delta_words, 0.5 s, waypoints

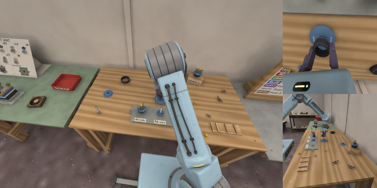R 109 586 510, 1 99 -16, -99 -1 -12, 37. Base. Camera 653, 0 76 66, 100 0 0

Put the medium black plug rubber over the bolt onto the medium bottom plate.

R left 7 up 41 near 115 tipaway 9 ccw 4 tipleft 1 close 3 B500500500
